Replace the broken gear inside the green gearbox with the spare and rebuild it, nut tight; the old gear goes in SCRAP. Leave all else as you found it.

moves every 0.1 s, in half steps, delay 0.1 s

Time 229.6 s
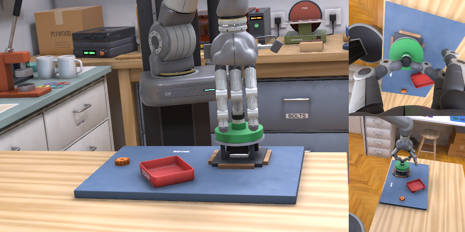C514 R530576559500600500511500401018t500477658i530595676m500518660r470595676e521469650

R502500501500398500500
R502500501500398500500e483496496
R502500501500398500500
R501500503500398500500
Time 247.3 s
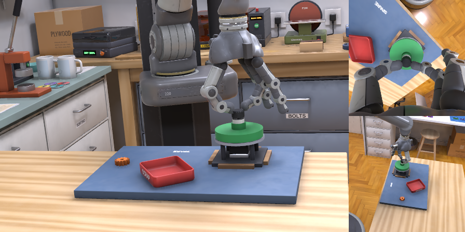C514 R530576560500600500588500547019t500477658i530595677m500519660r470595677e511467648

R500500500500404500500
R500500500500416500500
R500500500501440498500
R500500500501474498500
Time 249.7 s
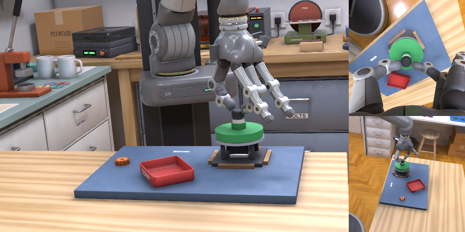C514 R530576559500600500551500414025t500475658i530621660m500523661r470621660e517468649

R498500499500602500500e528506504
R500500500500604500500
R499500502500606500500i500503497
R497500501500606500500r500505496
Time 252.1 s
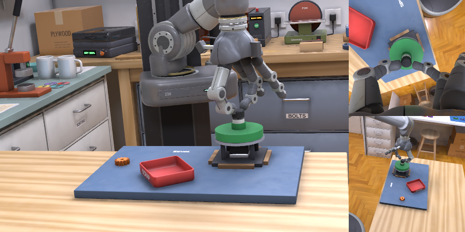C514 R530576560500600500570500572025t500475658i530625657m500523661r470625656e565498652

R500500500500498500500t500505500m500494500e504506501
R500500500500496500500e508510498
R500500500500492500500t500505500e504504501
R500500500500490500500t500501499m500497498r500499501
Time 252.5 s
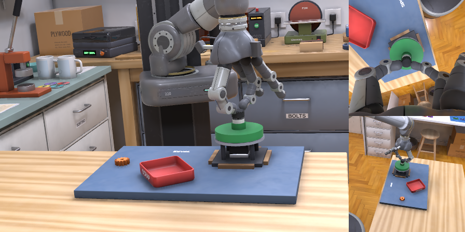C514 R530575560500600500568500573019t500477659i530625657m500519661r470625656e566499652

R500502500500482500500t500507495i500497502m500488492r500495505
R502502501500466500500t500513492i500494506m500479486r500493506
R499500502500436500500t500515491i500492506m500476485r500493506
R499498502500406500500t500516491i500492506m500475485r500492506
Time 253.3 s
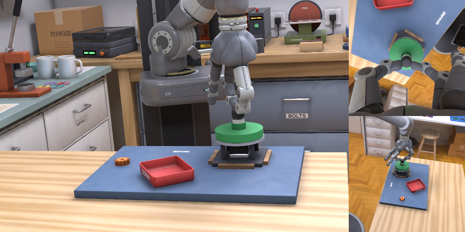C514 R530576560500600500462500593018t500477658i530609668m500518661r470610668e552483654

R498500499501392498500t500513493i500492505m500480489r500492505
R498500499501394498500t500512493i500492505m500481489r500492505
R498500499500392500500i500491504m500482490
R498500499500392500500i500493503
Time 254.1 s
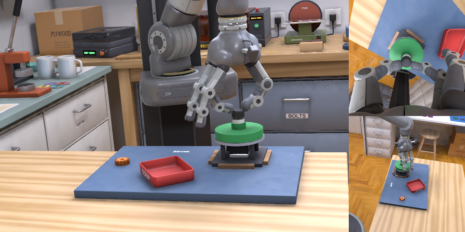C514 R530576560499600500407500463018t500477658i530594676m500518661r470599674e533472652

R501500498501392498500e472490496
R501500498500392500500r500496502
R501500498498392499500
R500500500501394498500m500484491r500498501
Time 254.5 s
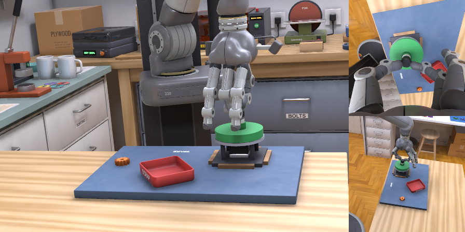C514 R530575559500600500475500403018t500477659i530594676m500518661r470596676e524469651

R500500500500394500500
R500500500500396500500
R502500501500398500500
R502500501500398500500
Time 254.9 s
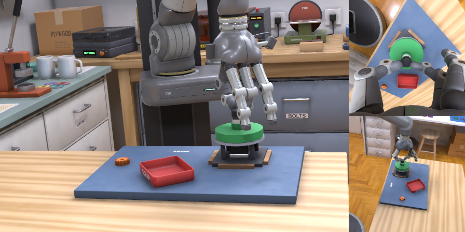C514 R530575559500600500552500415018t500477659i530594676m500518661r470595676e518468650

R502500501500396500500e483498496
R502500501501398498500
R500500500501398498500
R499500502500398500500
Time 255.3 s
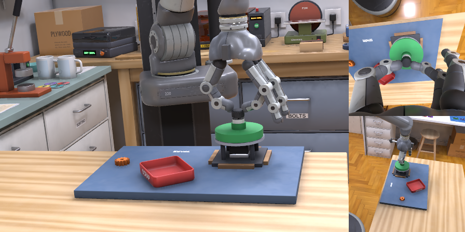C514 R530575560500600500598500478018t500477659i530594676m500518661r470595676e514467649

R499500502500398500500
R499500502500398500500
R500500500500398500500
R499500502500396500500
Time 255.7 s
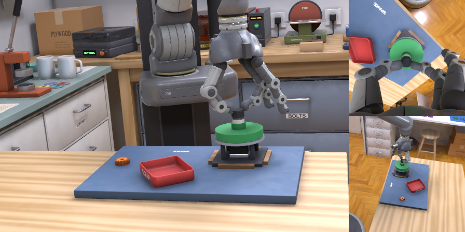C514 R530575560500600500584500554018t500477659i530594676m500518661r470595676e509467648

R499500502500402500500e488500499
R499498502500414500500
R500498500500438500500
R498494499500470500500
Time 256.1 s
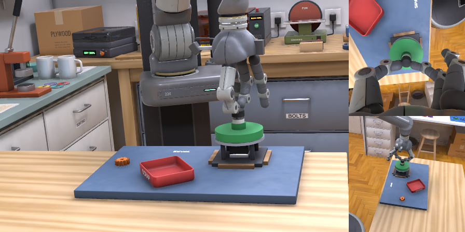C514 R530575560500600500535500594018t500477659i530594676m500518661r470595676e506467648

R500494500
hold
hold
hold
R499486502t500510494m500485492
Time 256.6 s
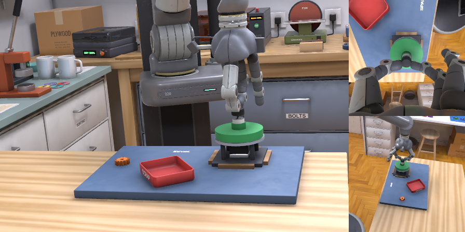C514 R530574560500600500532500595018t500477659i530594676m500518661r470595676e506467648

R498476503500502500500t500508495m500487493
R487480513501506498500t500508496m500488494
R473494526503508499500t500507496m500489495
R457516539503512499500m500490495
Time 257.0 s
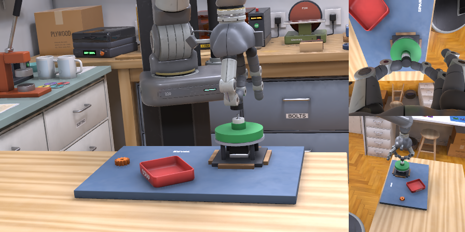C514 R528571562500600500535499594018t500477659i530594676m500518661r470595676e504464651

R448540550503516499500t500506496
R448558550503516499500m500491495
R452568547504516498500
R459574540504518498500t500506497
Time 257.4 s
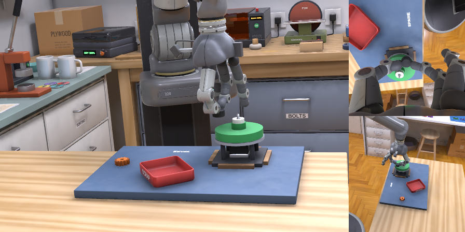C514 R517581572501600502545497589018t500477658i530594676m500518661r470595676e501462655

R466576533503516499500
R480566520503512499500
R492550509501508498500
R496532502500504500500
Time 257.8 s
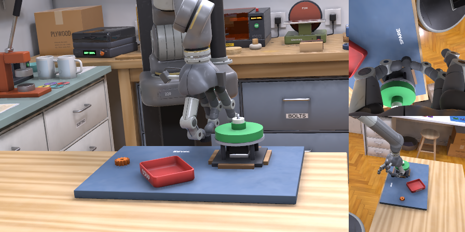C514 R511596578503600504555495584018t500477658i530594676m500518661r470595676e500464651

R499520502m500492496
hold
R500502500
hold
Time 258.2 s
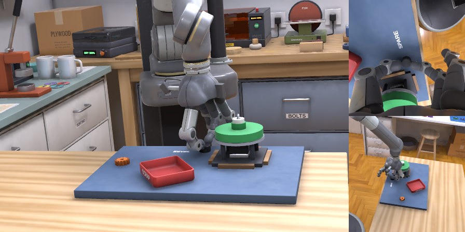C514 R511600579503600504556495583018t500477658i530594676m500518661r470595676e500465649

hold
Rt500503499m500496498
R498502499t500499500m500499500
Rt500498500m500502500
R500500500t500497500m500503500
Rt500496500m500505500
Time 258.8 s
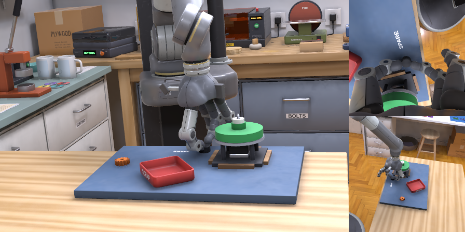C514 R511600579503600504556495583019t500477658i530594676m500518661r470595676e500465649

R500496500t500491500i500513494m500511500r500514493
R501482498500504500500t500493499i500520489m500509499r500517491
R505464496500510500500i500522487r500521487
R518442483499524502500t500498500i500518488r500517487
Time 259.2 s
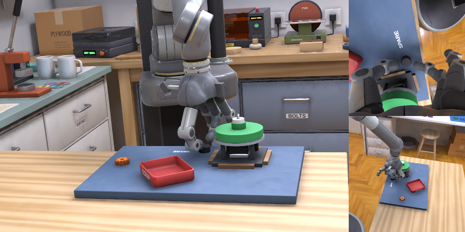C514 R511599578503600504557495582034t500470658i530604671m500528661r470605672e500465650

R534426467498542503500r500511491
R548424453498550503500i500507494r500508493
R555430445498550503500i500503497r500505496
R559444443498548503500
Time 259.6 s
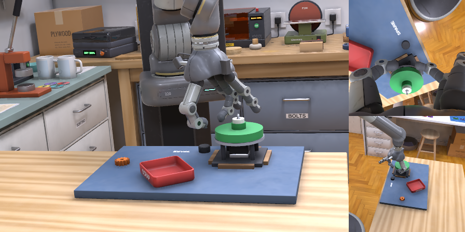C514 R518584572502600502577497564039t500468658i530622659m500530660r470621660e503463654

R555462445498544503500e537518474
R540494462499532502500e532518473
R520526480500518500500
R506542492500508500500
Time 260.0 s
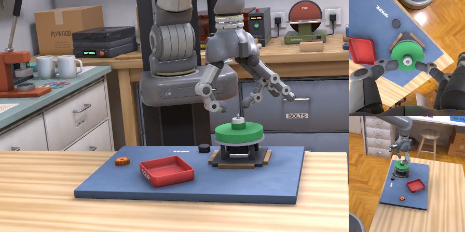C514 R530576560500600501594500534039t500468658i530624657m500530660r470625657e511467647

R502542497
R502534501498500499500
R499522502
hold
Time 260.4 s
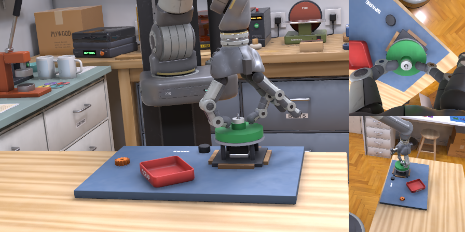C514 R530584560500600500595500532039t500468658i530624657m500530660r470625657e512469645

R500502500
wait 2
Rt500505500m500495501
R500500500
Rt500505500m500495500
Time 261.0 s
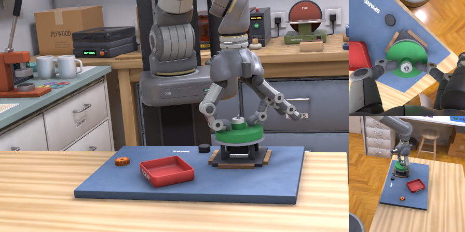C514 R530585560500600500595500532038t500469658i530624657m500529660r470625657e512469645

Rm500495500
Rt500498500m500495500
Rt500500499i500499501m500497499r500499501
Rt500502498i500494505m500494497r500494505
Rt500506497i500493506m500492495r500493506
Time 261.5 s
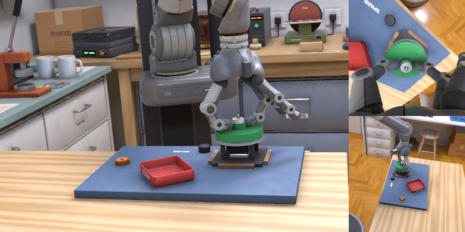C514 R530585560500600500595500532029t500471658i530624657m500523660r470624657e512469645

R500494500i500492506m500492496r500493506
R500486500t500506498i500492506m500491497r500492506
R500472500i500492506r500492506
R500458500t500506498i500492505r500492506
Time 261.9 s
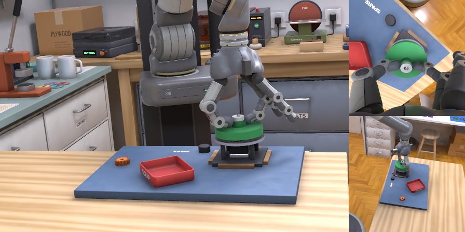C514 R530583560500600500595500532027t500472657i530614665m500522659r470615665e512469645

R501448496500504500500i500492505m500491496r500492505
R499446487500508500500t500506498i500492505r500492505
R500454464500516500500i500492505r500495503
R499468432502526501500i500492505r500495503
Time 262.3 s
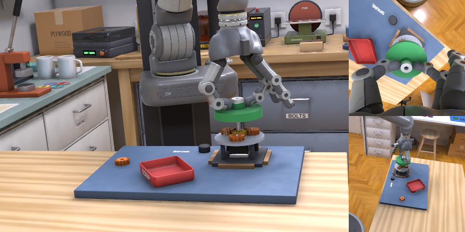C514 R530572558501600499596500528027t500473657i530605671m500523660r470605671e511467648

R501492412502532501500i500493504r500496502
R501516405500534500500
R499536411500536500500m500490496r500497501
R498556420498536499500r500497501
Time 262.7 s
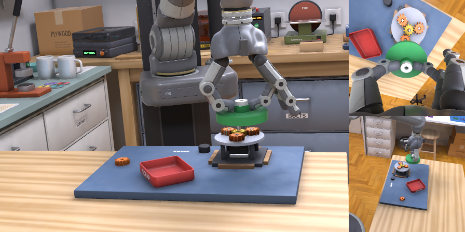C514 R530573536500600501600500500027t500473657i530597676m500523660r470601674e515481630

R499574432497534501500i500499500r500496502
R500586452497534501500r500496502
R500584471497530501500e517548468
R499572487498524499500i500498500r500497501e515532481
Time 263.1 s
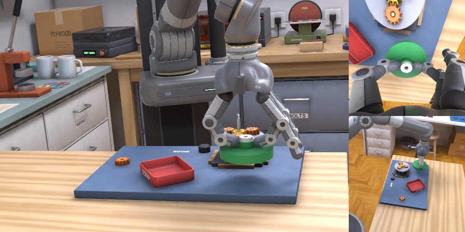C514 R530590525500600501597501474027t500473657i530596676m500522660r470596676e518495619

R501552496498516499500
R500532500
R499516502
hold
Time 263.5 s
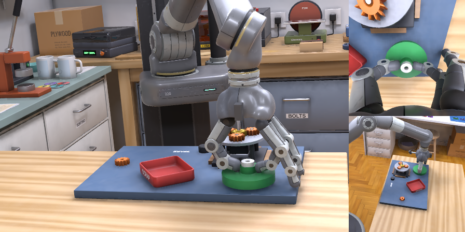C514 R530599525500600500595500468027t500473657i530594676m500522660r470594677e519498617

R500500500
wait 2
R500500500t500503499m500495498
R500502500t500500499m500499500
Rt500498500m500501500
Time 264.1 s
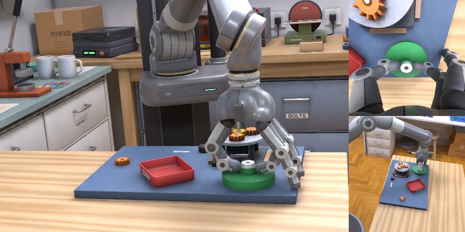C514 R530599524500600500595500468027t500473658i530594676m500523660r470594677e519498617

Rt500497500m500503500
Rt500496500m500504500
R500498500i500502499m500504500r500502499
R500482500m500504500
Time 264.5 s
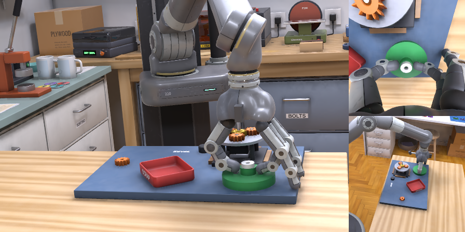C514 R530599524500600500595500468033t500469657i530594676m500525660r470594677e519498617

R499462502t500501500i500508496r500508496
R498432506t500501500i500518490r500518490
R498410513500504500500i500518490r500520488
R497404534500526500500i500519488r500519488
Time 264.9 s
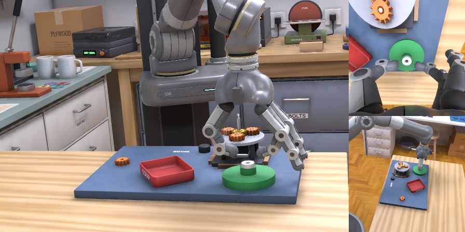C514 R530585526500600500594500467036t500469657i530609668m500529660r470610668e518492621

R494414553500552500500i500514490r500513490
R493436572502574501500r500509493
R491458585502588501500i500505496
R490482592502594501500
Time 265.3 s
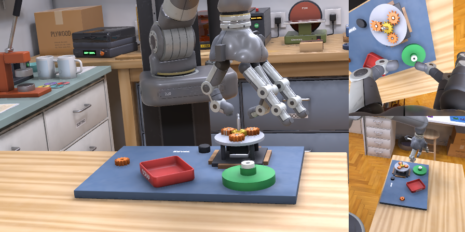C514 R529571541500600499565499424037t500469657i530623658m500529660r470624658e520477637

R489498593503596499500i500501499r500501499e516450578
R490510580503582499500
R495516559502562501500
R497514534502536501500i500501499
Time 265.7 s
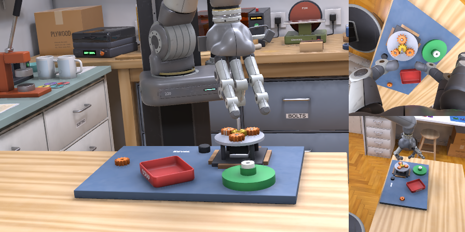C514 R527571557500600499513499401037t500469657i530624658m500529660r470623658e522469649

R498506513502514501500r500502498
hold
hold
R496504509501516498500
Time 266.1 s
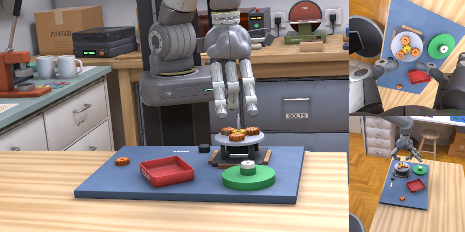C514 R526573560500600500502500400037t500469657i530624657m500529660r470623659e522468652

R491506521500540500500
R493508522500568500500
R495512518500590500500
R495524511500584500500
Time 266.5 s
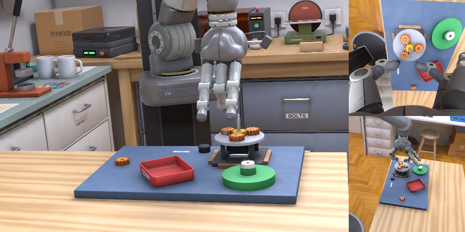C514 R525575564500600500454500411037t500469657i530624657m500529660r470623659e524467655

R496534507500564500500
R498544503500538500500
R500550500
R500542500e517516485
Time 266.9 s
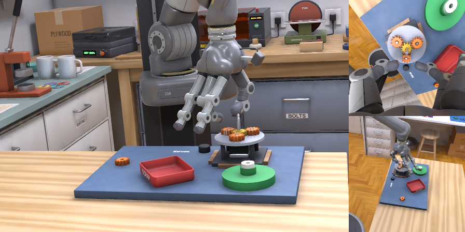C514 R524582565500600500429500430037t500469657i530624657m500529660r470623659e527469654

R500526500
R500512500500500500500
hold
R500500500
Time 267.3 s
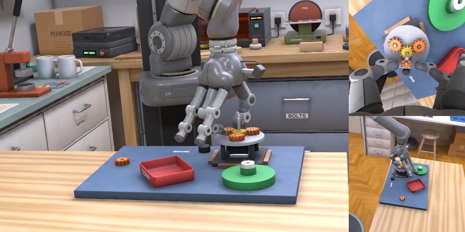C514 R524588565500600500429500430037t500469657i530624657m500529660r470623659e530471651

hold
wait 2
Rt500505500m500495500r500502498
hold
hold
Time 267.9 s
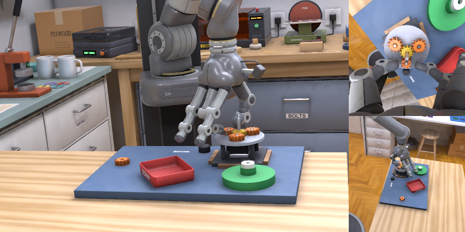C514 R524588565500600500429500430033t500471657i530624657m500527660r470622659e530471651

Rt500503500m500495500
Rm500495500
Rt500502500
Rt500503500m500495500
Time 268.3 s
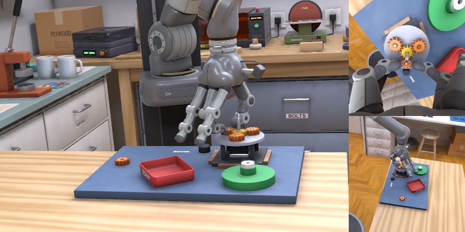C514 R524588565500600500429500430024t500474658i530624657m500522660r470622660e530471651

Rt500504500m500495500
Rt500504500
Rt500504500m500499500
Rt500500499i500499501m500498499
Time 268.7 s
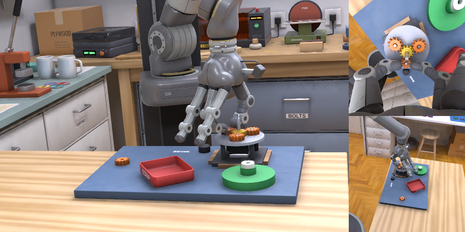C514 R524587565500600500429500430018t500477658i530624657m500518660r470622660e530471651

Rt500502498i500495504m500494497r500500499
Rt500503497i500493506m500491495r500495504
Ri500492506m500492496r500492506
R500496500t500505498i500492506m500491496r500493505
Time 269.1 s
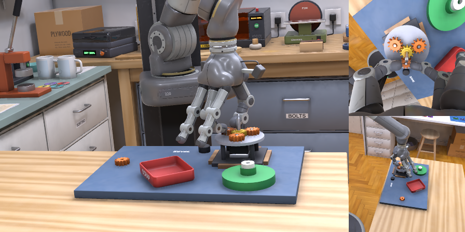C514 R524588565500600500429500430018t500477658i530618662m500517660r470614666e530471651

R499486502i500492506r500496503
R499470502i500492505r500499501
R500454500i500492505
R492456494500492500500i500492505
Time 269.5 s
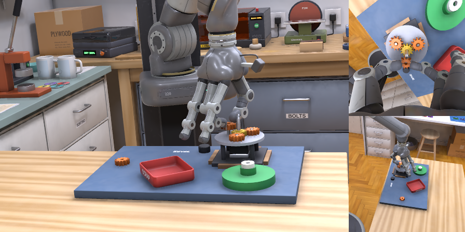C514 R524583565500600500429500430017t500477658i530610668m500517660r470608670e529470653

R474476481499478502500i500492505
R455498463498460503500i500492505r500499500
R436516448496442502500i500492504
R424526438493430503500
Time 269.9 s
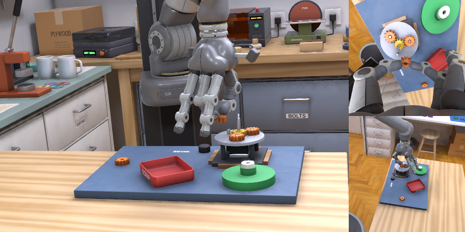C514 R515580557499600498453498412017t500476658i530600674m500517660r470607671e524470648

R416532435493428503500i500496502r500495503
R418534436493426500500i500497501r500493504
R419536437491426499500
R427534444491434499500
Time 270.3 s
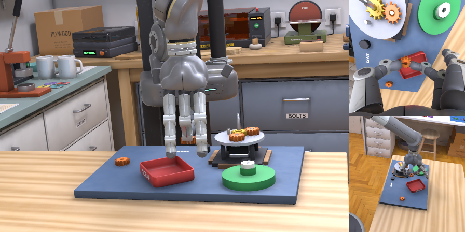C514 R500586545500600494500494400017t500476658i530595676m500517660r470602673e516474639

R447530457493450500500r500497501
R469522475496470499500
R488510489496488499500
Rr500497501
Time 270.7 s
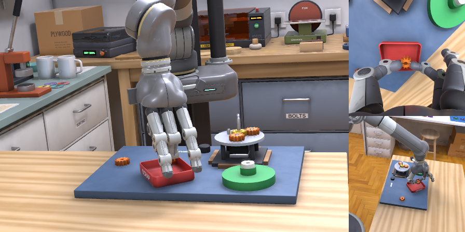C514 R489592536503600491532490406017t500476658i530594676m500517660r470598675e506480630

R502498501500500500500r500496502
hold
hold
R501508503
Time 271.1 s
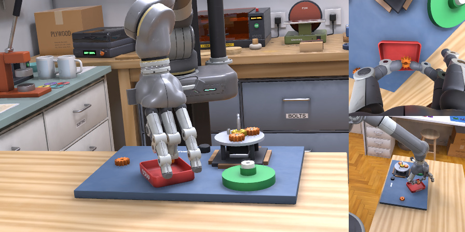C514 R489592536503599490533490406017t500476658i530594676m500517660r470595676e506480630

R502516501
R500520500
R500522500
R502520501
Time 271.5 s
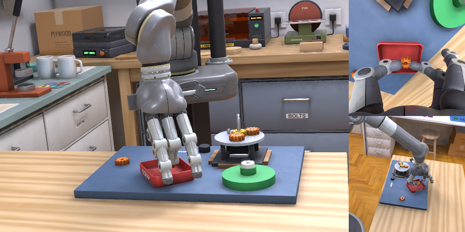C514 R489595537503599490533490406017t500476658i530594676m500517660r470594677e506480629

R500516500
hold
hold
hold
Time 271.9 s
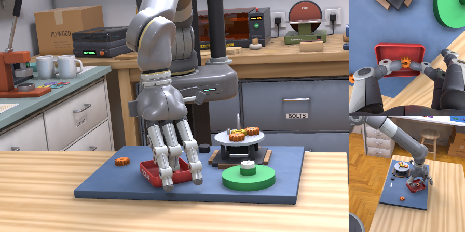C514 R489598537503599490533490406017t500476658i530594676m500517660r470594677e506482628

R500500500500498500500
Rt500504498m500494498
R500500500t500501499m500498499
R502502501t500499500m500501500
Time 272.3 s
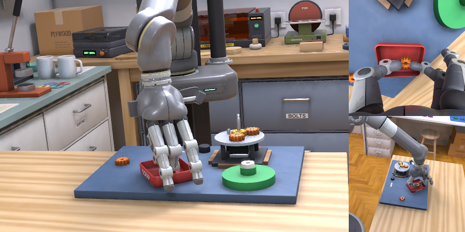C514 R490598537503599490533490406017t500476658i530594676m500517660r470594677e505482628

Rt500497500m500502500
R500500500t500496500m500504500
Rt500498500i500511494m500505500r500511494
R500496500t500500499i500520489r500517491
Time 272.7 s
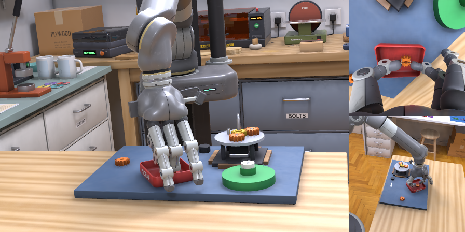C514 R490598537503599490533490406024t500474658i530596675m500520660r470596676e506482628

R500482500t500501500i500520489r500519489
R499466502i500515490r500516489
R491450511t500501500i500512491r500513490e503478524
R479442524500502500500i500509493r500510492
